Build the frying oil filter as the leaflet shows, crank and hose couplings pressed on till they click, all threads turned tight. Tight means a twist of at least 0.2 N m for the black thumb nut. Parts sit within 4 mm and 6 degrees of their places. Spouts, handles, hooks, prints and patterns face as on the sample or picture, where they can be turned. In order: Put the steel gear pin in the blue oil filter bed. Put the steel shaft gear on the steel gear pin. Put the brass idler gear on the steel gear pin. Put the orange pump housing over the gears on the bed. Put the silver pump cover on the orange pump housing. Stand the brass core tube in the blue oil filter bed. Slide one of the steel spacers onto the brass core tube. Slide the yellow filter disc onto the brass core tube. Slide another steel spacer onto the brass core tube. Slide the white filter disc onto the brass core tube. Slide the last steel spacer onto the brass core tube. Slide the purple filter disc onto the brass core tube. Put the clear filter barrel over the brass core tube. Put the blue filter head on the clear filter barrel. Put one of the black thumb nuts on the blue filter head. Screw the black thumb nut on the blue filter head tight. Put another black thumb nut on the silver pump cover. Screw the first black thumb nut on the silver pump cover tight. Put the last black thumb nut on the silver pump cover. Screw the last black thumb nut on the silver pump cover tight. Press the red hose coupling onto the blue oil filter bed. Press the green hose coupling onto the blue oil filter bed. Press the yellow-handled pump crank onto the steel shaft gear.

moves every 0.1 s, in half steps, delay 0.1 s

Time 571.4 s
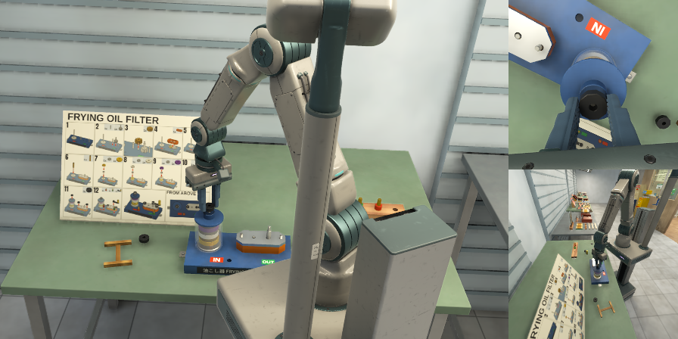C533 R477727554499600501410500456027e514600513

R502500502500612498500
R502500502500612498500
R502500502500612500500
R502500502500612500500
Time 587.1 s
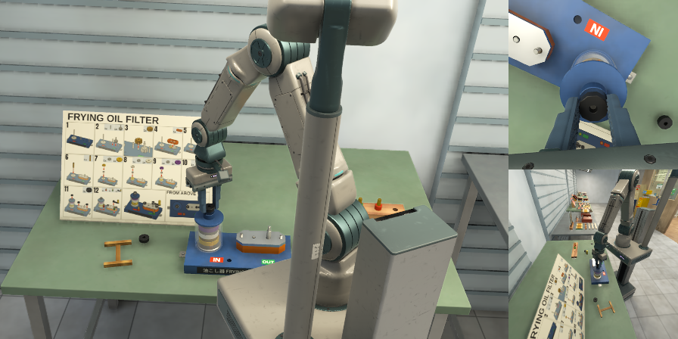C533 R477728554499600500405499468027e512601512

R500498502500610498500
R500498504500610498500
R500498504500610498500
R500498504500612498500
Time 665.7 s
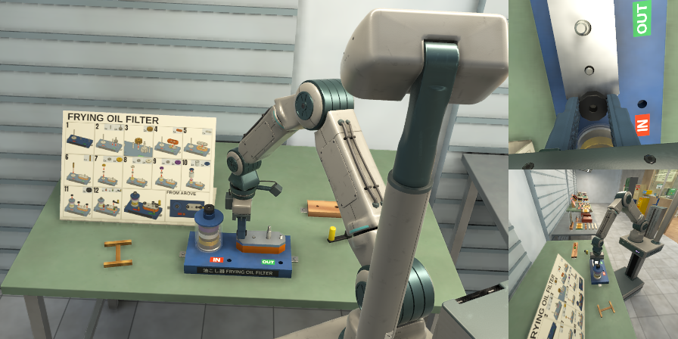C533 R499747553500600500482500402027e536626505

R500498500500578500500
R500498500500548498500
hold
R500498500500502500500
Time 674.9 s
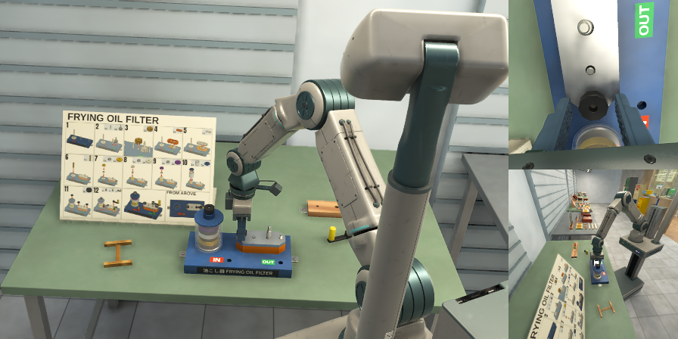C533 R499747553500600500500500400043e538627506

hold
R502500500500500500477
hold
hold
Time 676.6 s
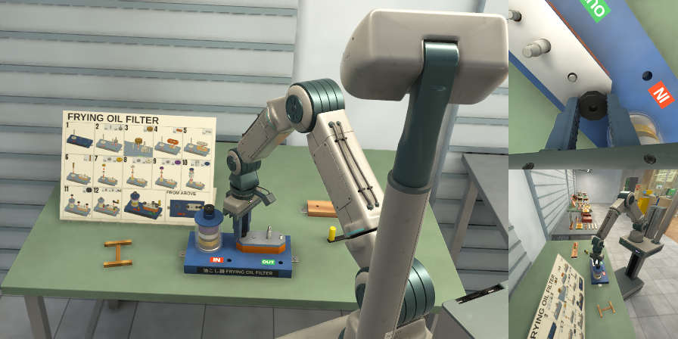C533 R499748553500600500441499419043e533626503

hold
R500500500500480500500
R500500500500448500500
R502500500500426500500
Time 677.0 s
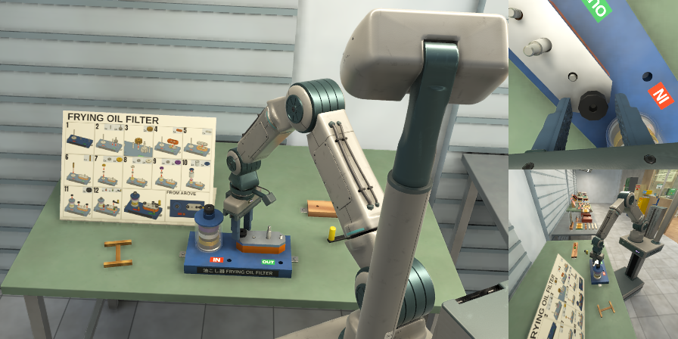C533 R499748553500600500451500413043e534626504

R502500500500418500500
R500500500500436500500
R500500500500470500500
R500500500500492500500
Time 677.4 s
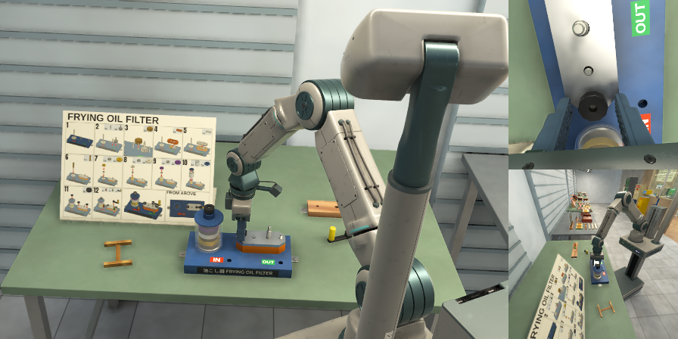C533 R499748553500600500497500400043e538627506

hold
hold
R500500500500500500477
hold
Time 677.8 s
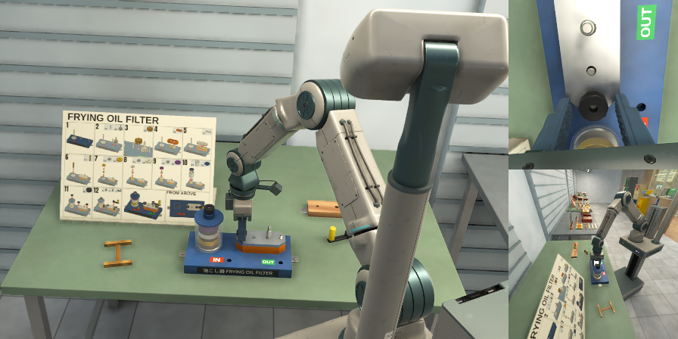C533 R499748553500600500500500400031e539627506

hold
hold
R500500500500520500500
R500500500500554500492
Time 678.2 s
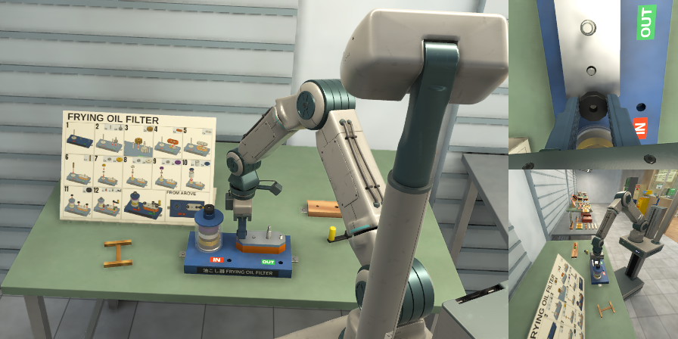C533 R499748553500600500495500400027e538627506

R500500500500576500500
R500500500500582500500
R500500500500564500500
R500498500500530500500
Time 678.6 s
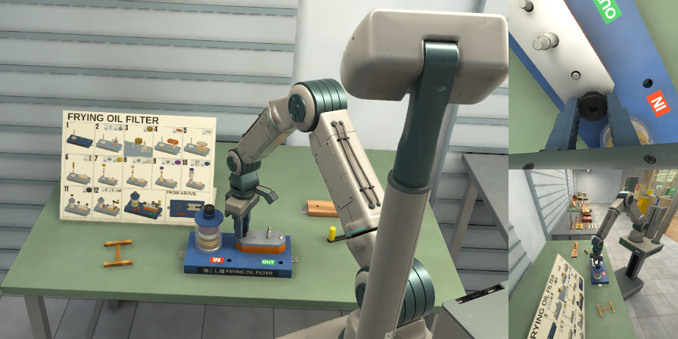C533 R499748553500600500447500415027e534626504

hold
hold
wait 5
R500498500500500500516
hold
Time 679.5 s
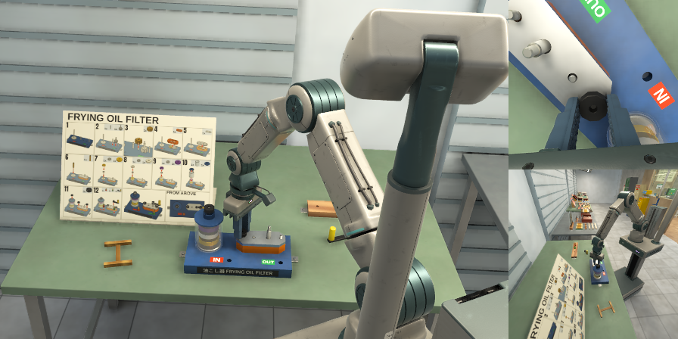C533 R499748553500600500441499419027e533626503

hold
hold
R500500500500482500500
R500500500500448500500
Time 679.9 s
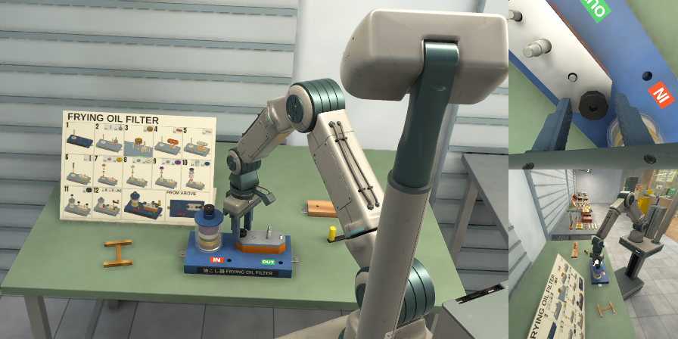C533 R499747553500600500443500418043e533626503

R500500500500424500500
R502500500500418502500
R500500500500436502500
R500500500500470500500
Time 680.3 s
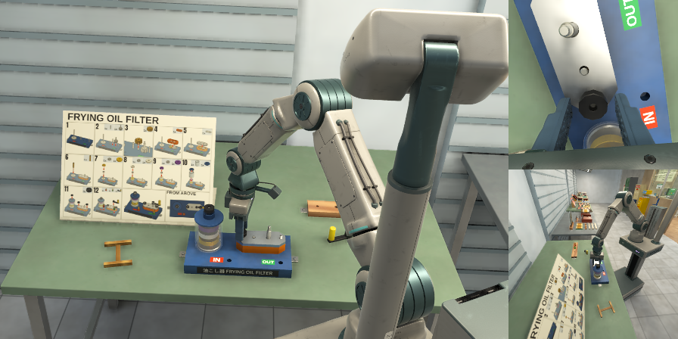C533 R499747553500600500487500401043e538626505

hold
hold
hold
hold
hold
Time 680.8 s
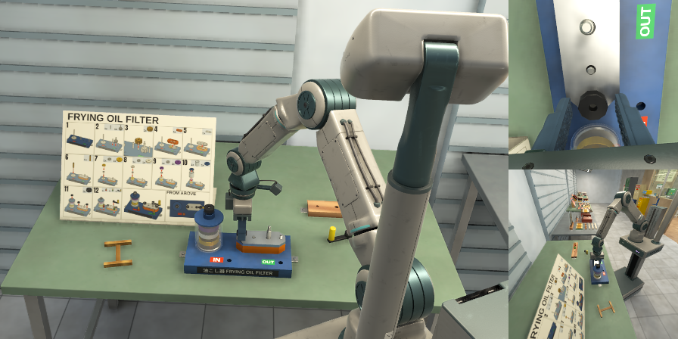C533 R499747553500600500500500400043e539627506

R500502500
hold
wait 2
R500500500500500500477
hold
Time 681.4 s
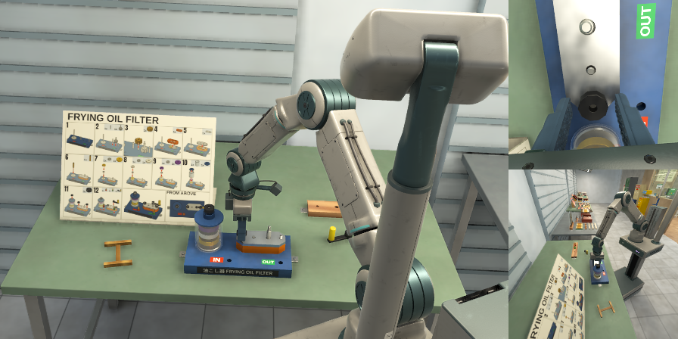C533 R499748553500600500500500400043e539627506

hold
hold
R502500500500518500492
R500500500500552500500
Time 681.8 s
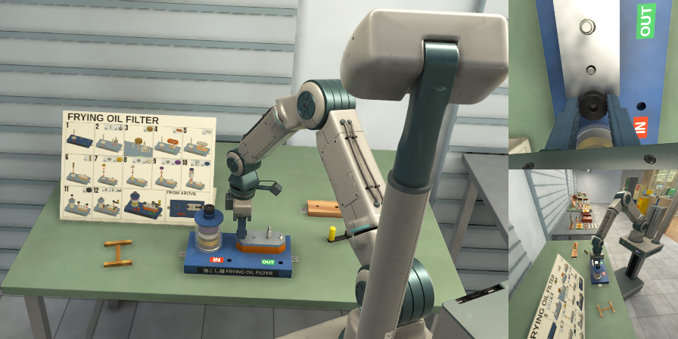C533 R499748553500600500498500400027e538627506

R500500500500576500500
R500500500500582500500
R500500500500564498500
R500498500500530498500
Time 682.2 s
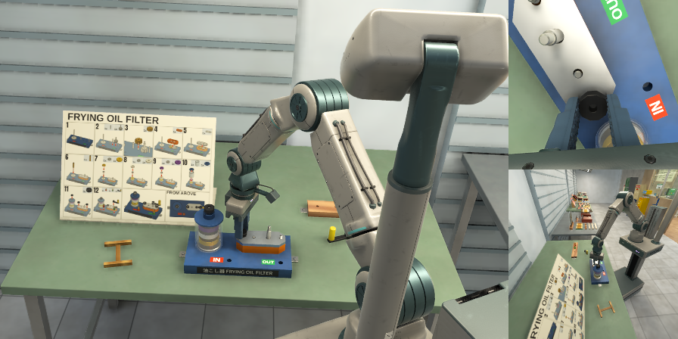C533 R499748553500600500447500415027e533626503

hold
R500498500500500500500
hold
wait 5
R500498500500500500516
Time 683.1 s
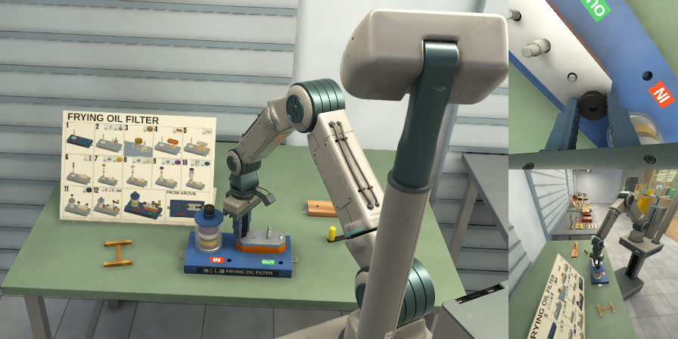C533 R499748553500600500441499419027e533626503

hold
hold
hold
R500500500500482500500
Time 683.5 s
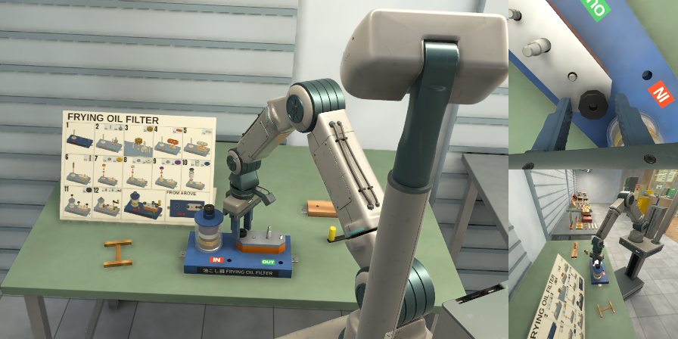C533 R499747553499600500441499419043e533626503

R502500498500448500500
R502500500500424500500e517502510
R502500500500418500500
R500500500500436500500
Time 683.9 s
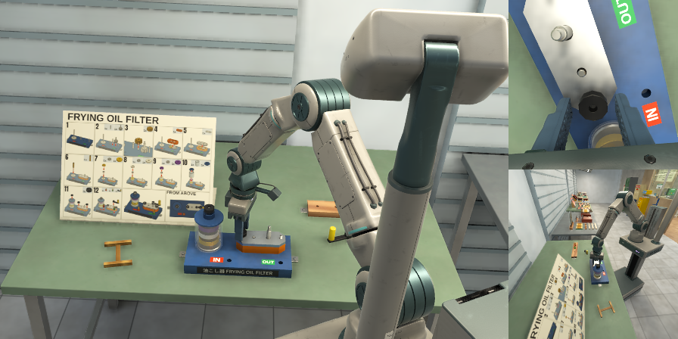C533 R499747553500600500487500401043e537626505

R500500500500470500500
hold
R498500500500500500500
R500500500
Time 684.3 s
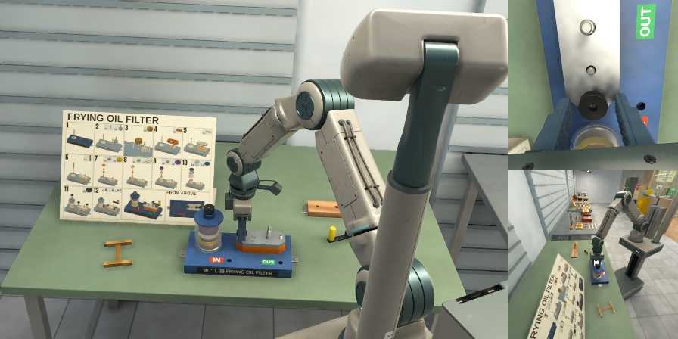C533 R499747553500600500500500400043e538626506

R500500500500500500477
hold
hold
hold
R500500500500520500492
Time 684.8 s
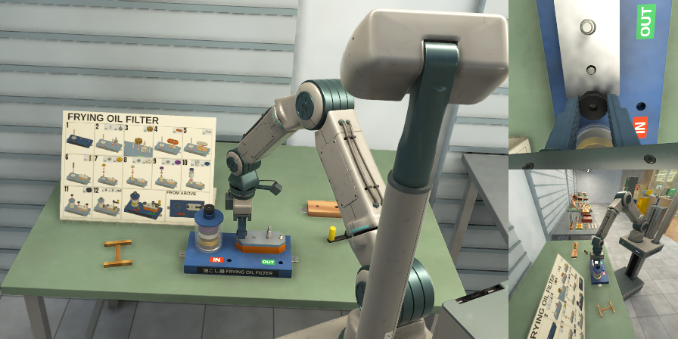C533 R499747553500600500500500400027e538626506

R500500500500552500500
R500500500500574500500
R500500500500582500500
R500500500500564500500
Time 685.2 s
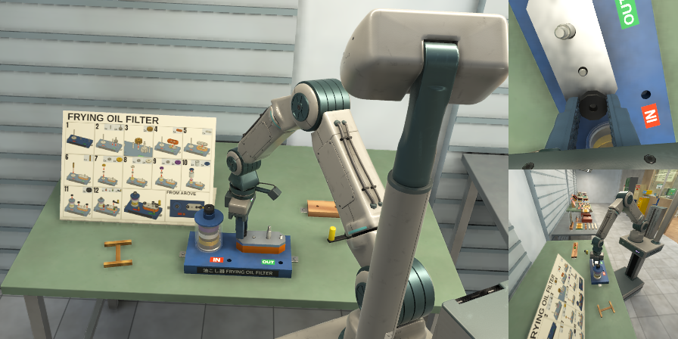C533 R499747553500600500460500408027e534626503

R500500500500530500500
hold
hold
R500500500500500500500
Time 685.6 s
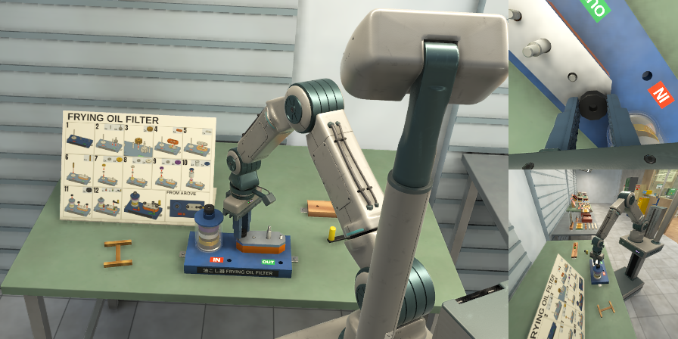C533 R499747553500600500441499419027e532626502

hold
R500500500500500500516
hold
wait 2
R500498500500482500500
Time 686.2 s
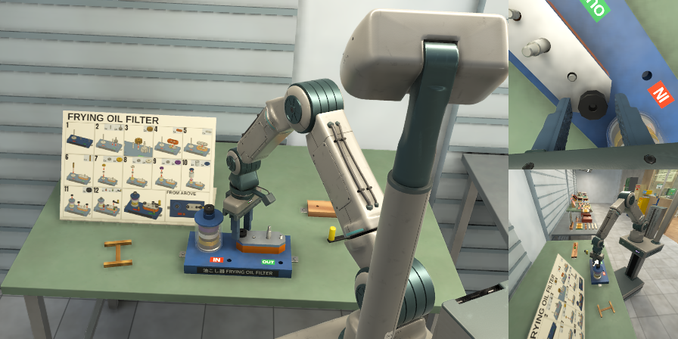C533 R499748553500600500441499419043e532626502

R500500500500448500500
R502500500500424500500
R502500500500418500500
R500500500500436500500
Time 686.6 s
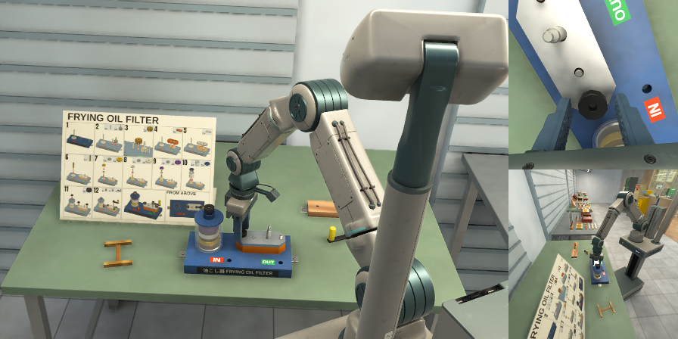C533 R499747553500600500479500402043e537626505

R500500500500470500500
hold
hold
R500500500500500500477
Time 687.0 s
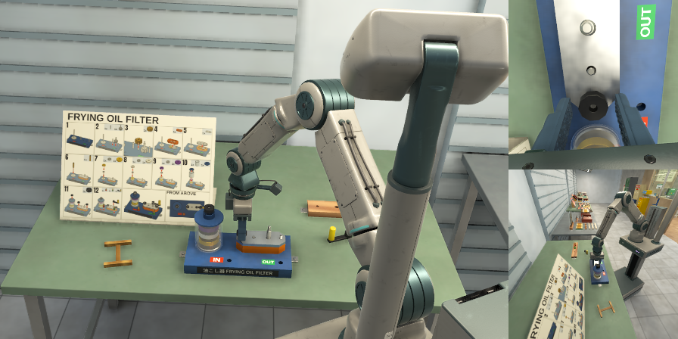C533 R499747553500600500500500400043e538626506

hold
hold
hold
R500500500500506500500
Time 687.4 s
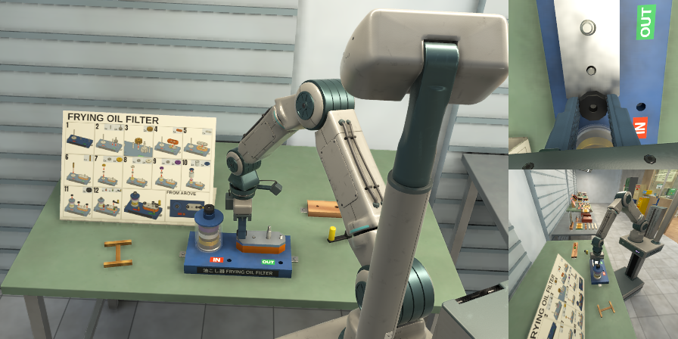C533 R499747553500600500500500400027e538627506

R500500500500536500492
R500500500500566500500
R500500500500580500500
R500500500500576500500
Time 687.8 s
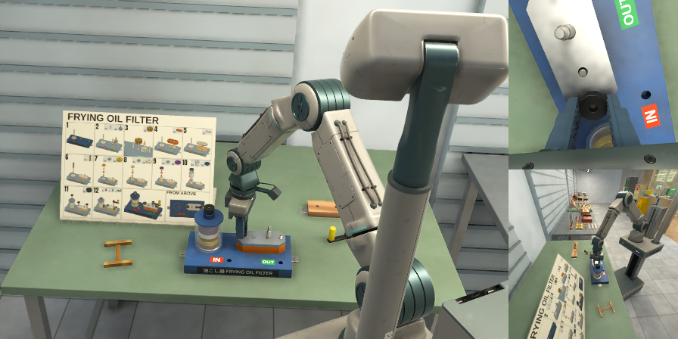C533 R499747553500600500460500408027e534626504

R500500500500548500500
hold
hold
hold
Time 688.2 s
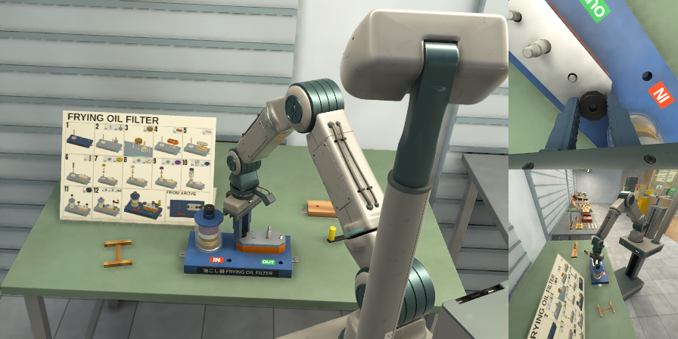C533 R499748553500600500441499419027e533626503

hold
hold
hold
R500502500
hold
hold
R500502500500500500516
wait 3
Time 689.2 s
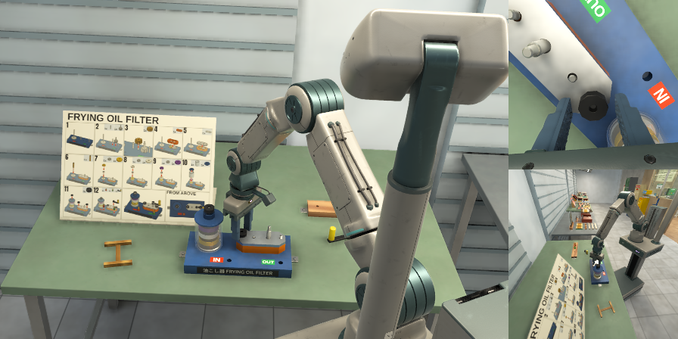C533 R499748553500600500441499419043e532626503

R500498500500482500500
R500500500500448500500
R500500500500424500500
R502500500500418500500
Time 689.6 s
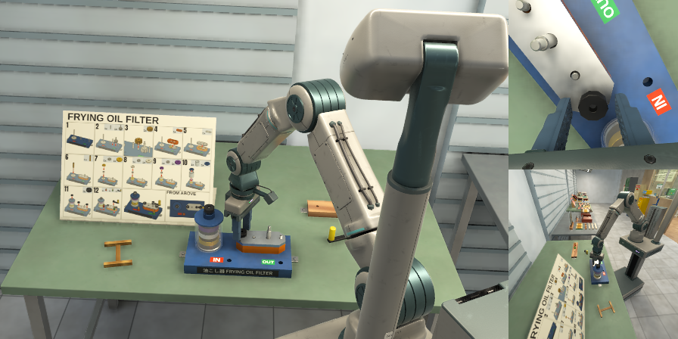C533 R499748553500600500457500410043e534626503

R500500500500436502500
R500500500500470502500
hold
hold
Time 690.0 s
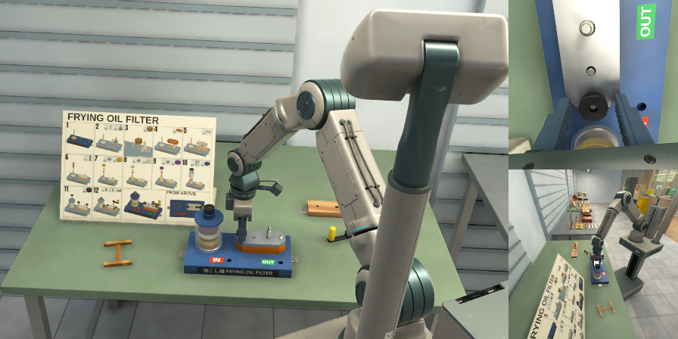C533 R499748553499600500500500400043e539627506

R500500500500500500477
hold
hold
hold
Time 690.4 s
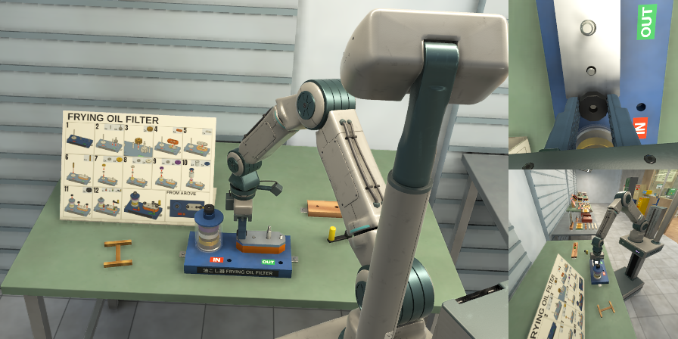C533 R499748553499600500501500400027e539627506

R500500500500506500500
R500500500500536498492
R500500500500566498500
R500500500500580498500
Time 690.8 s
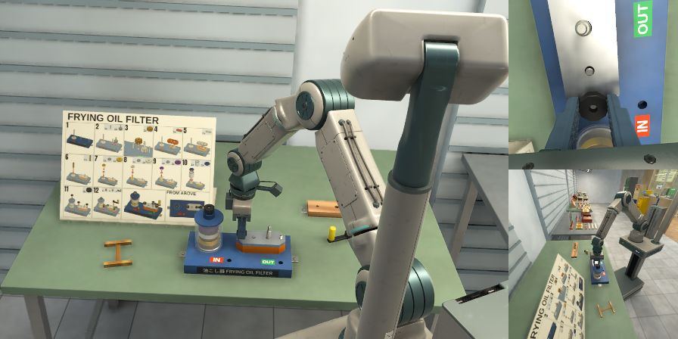C533 R499748553499600500482500402027e536626505

R500500500500578498500
R500500500500548498500
R500500500500516498500
hold
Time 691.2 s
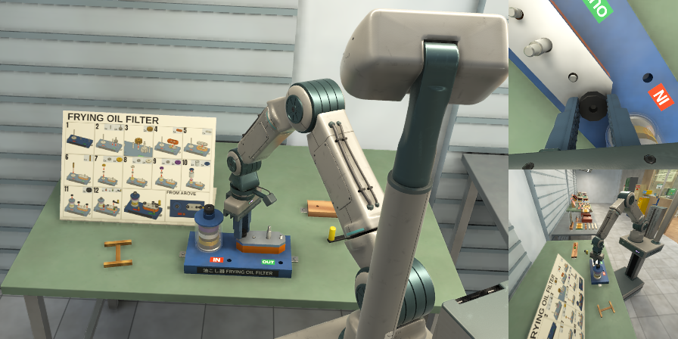C533 R499748553499600500442500419027e533626503

hold
R500500500500500500516
hold
hold
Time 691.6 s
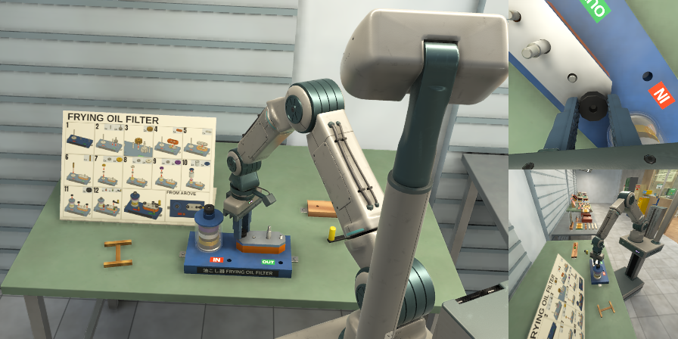C533 R499748553499600500441500419042e533626503

hold
R500500500500480498500
R500500500500448500500
R500500500498426500500
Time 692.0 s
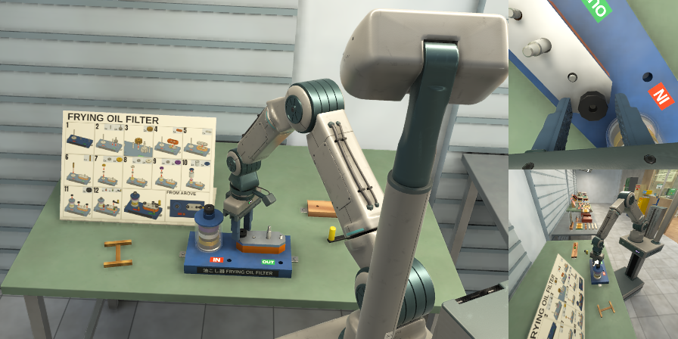C533 R499748553500600500451500413043e534626504

R502500500498418500500
R500500500500436500500
R500500500500470500500
R500500498500492500500
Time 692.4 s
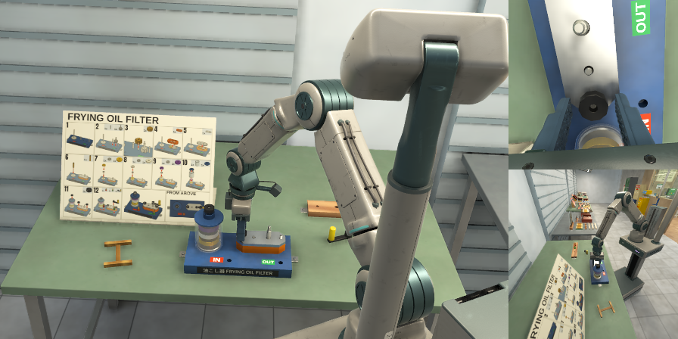C533 R499748553500600500499500400043e538627506

hold
hold
R500500500500500502477
hold
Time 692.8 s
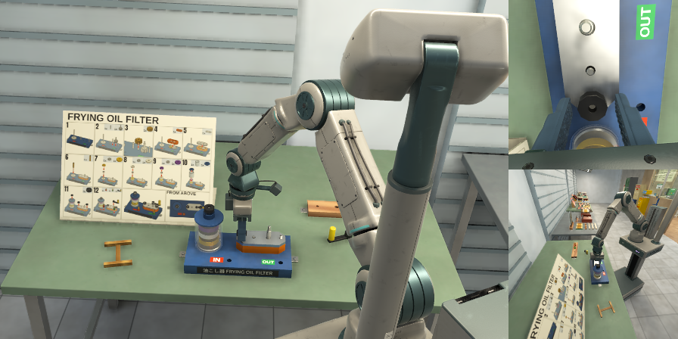C533 R499748553500600500500500400043e538627506

hold
hold
R500498500500520498500
R500498500500554498492
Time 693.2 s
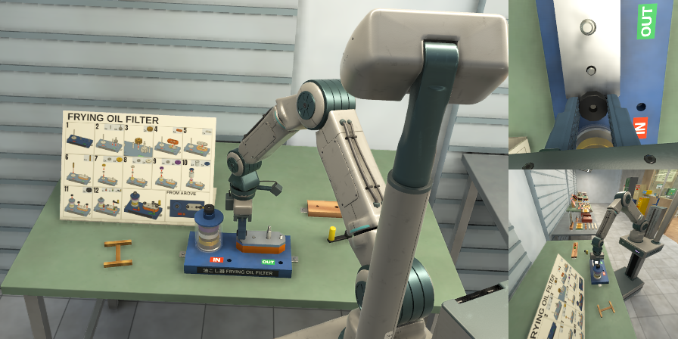C533 R499748553500600500499500400027e538627506

R500498500500576500500
R500498500500582500500
R500498500500564498500
R500498500500530498500
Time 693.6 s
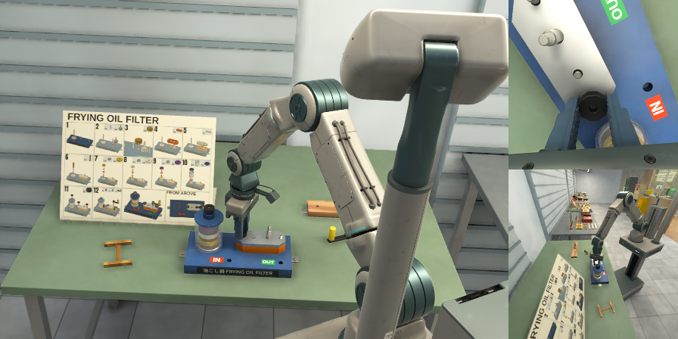C533 R499748553499600500453500412027e534626504

hold
hold
R500498500500500500516
hold
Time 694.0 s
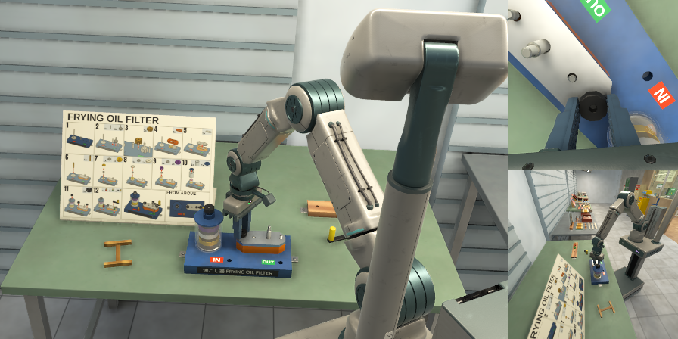C533 R499748553499600500441499419027e533626503

hold
hold
R502500500500494498500
R502500498500464500500
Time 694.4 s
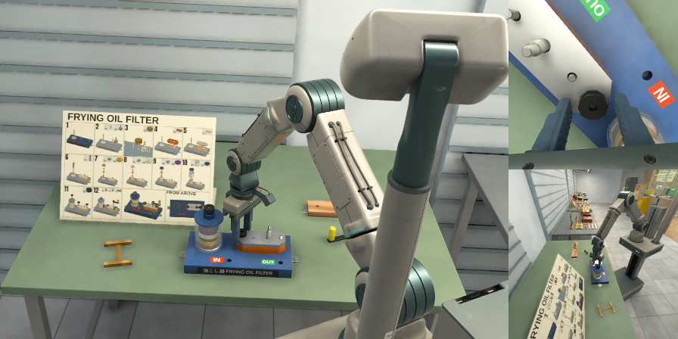C533 R499748553500600500442500418043e533626503

R500500498500434500500
R502500500500420500500
R500500500500422500500
R500500500500452500500
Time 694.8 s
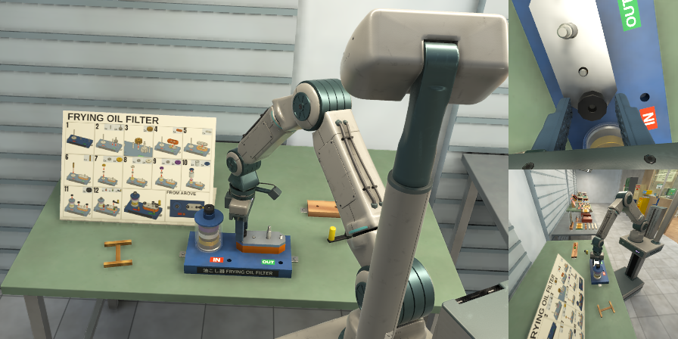C533 R499748553500600500486500401043e536626505

hold
hold
R500500500500500500477
hold
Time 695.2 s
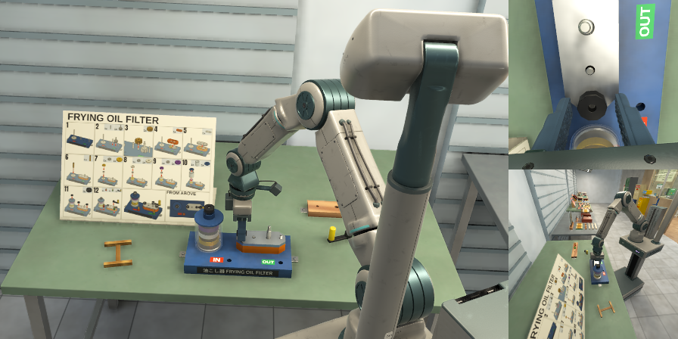C533 R499748553500600500500500400028e538627506

hold
hold
R502500500498506500500
R502500500498536500492
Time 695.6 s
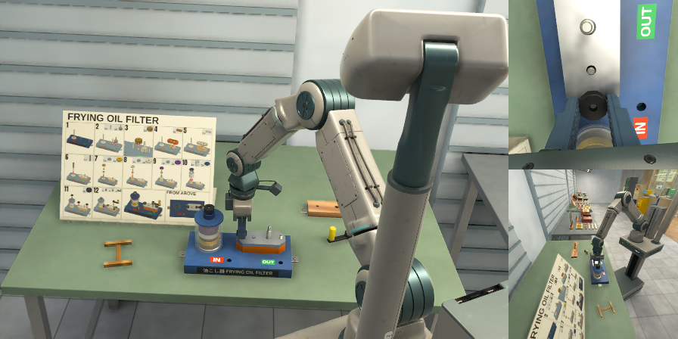C533 R499748553500600500499500400027e538627506

R500500500500566500500
R500500500500580500500
R500500500500578500500
R500500500500548500500
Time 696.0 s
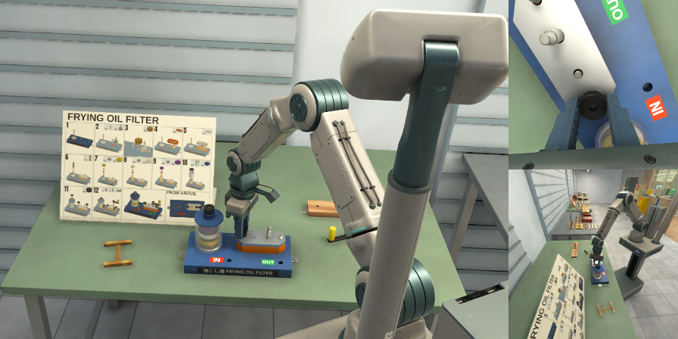C533 R499748553500600500447500415027e534626503

R500500500500516500500
hold
hold
R500500500500500500516
hold
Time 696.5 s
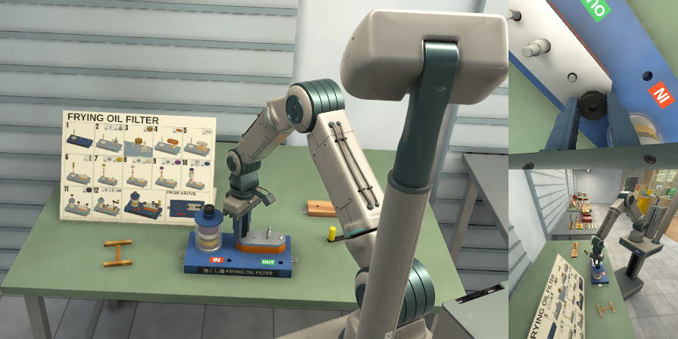C533 R499748553500600500441500419027e533626503

hold
hold
R500500500500482500500
R500500500500448500500
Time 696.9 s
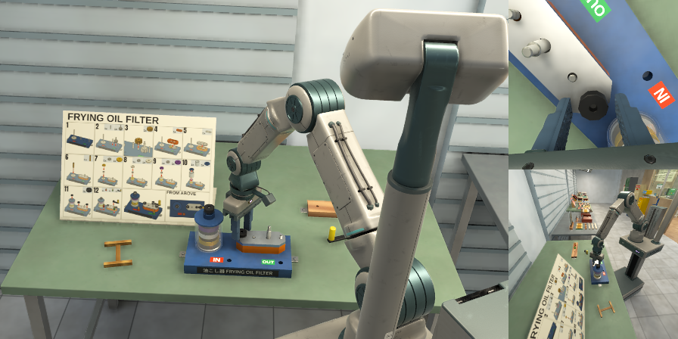C533 R499748553500600500443500418043e533626503

R502500500500424500500
R502500500500418500500
R500500498498436500500
R500500500498470500500
